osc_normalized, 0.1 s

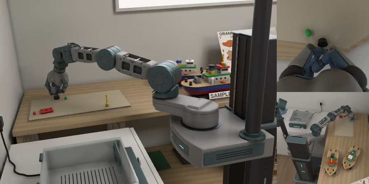R 614 -613 34, 24 -40 -89, 86 -35 38, 0, tips 0 6 147, -24 0 99, 0 18 159, -14 0 158. Base. Camera 548 1013 557, -22 -92 -32, -97 25 -4

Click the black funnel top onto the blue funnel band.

[-0.008, 0.020, -0.013, 0.000, 0.000, 0.000, 1.00, 0.000, 0.000, 0.000, 0.000, 0.000, 0.000, 0.000, 0.000, 0.000, 0.000, 0.000, 0.000, 0.000, 0.000, 0.000]
